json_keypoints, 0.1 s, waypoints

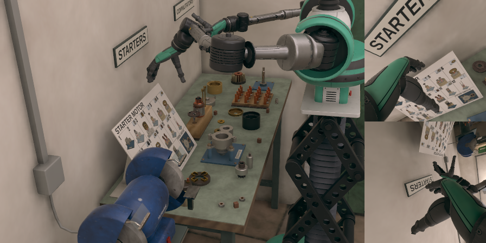R 535 -177 449, 90 21 39, 3 85 -52, 96, tips 15 -12 123, 21 106 124, 4 106 125, -13 107 122, -28 104 102. L 543 101 329, 0 0 -100, -100 0 0, 96, tips 15 12 123, 21 -106 124, 4 -106 125, -13 -107 122, -28 -104 102. Base. Camera -48 1652 956, 30 -85 -44, -95 -31 -5
{"right": {"points": [427.0, -202.3, 402.2, 533.1, -226.8, 479.0, 536.4, -128.0, 418.4], "thumb": [15.0, -12.1, 123.1], "index": [21.1, 105.7, 124.2], "middle": [4.0, 106.3, 125.3], "ring": [-12.5, 106.7, 121.6], "little": [-28.1, 104.4, 102.2]}, "left": {"points": [543.6, 101.4, 449.5, 485.4, 101.2, 329.5, 601.4, 101.4, 329.4], "thumb": [15.1, 12.0, 123.1], "index": [21.1, -105.7, 124.2], "middle": [4.0, -106.2, 125.3], "ring": [-12.5, -106.9, 121.5], "little": [-28.1, -104.4, 102.2]}, "base": [0.0, 0.0, 0.000]}

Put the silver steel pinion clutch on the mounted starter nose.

{"right": {"points": [413.0, -183.5, 428.0, 533.8, -238.1, 441.3, 531.0, -122.2, 437.8], "thumb": [14.9, -12.0, 123.1], "ring": [-12.6, 106.7, 121.6]}, "left": {"points": [543.5, 101.5, 449.3, 485.4, 101.2, 329.4, 601.4, 101.5, 329.3]}, "base": [0.7, -0.1, 0.000]}
